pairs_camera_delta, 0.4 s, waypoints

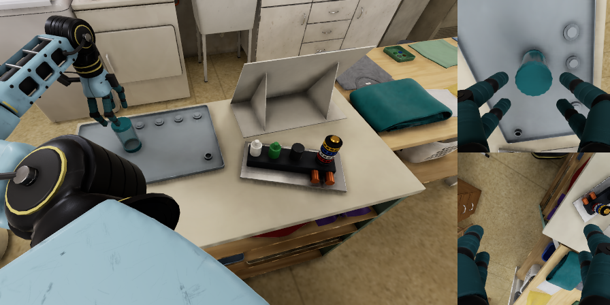R 477 -37 168, 0 62 79, -69 -57 44, 112, tips 19 -66 131, 19 66 131, -19 66 131, -19 -66 131. L -335 -116 645, 1 62 79, -3 -79 62, 58, tips 19 37 131, 19 -37 131, -19 -37 131, -19 37 131. Base. Head 46 52. Camera 598, 0 -61 -79

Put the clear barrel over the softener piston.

R: position x=+0 y=+0 z=+0 | L: position x=+2 y=+20 z=+26 rotation rx=+0.3 ry=-0.5 rz=+0.3 grip=+1 thumb thumb_x=+0 thumb_y=+0 thumb_z=+0 index index_x=+0 index_y=+0 index_z=+0 middle middle_x=+0 middle_y=+0 middle_z=+0 ring ring_x=+0 ring_y=+0 ring_z=+0 | base forward=+0 left=+0 turn_left=+0.0 | head pan=-0.1 tilt=+0.0
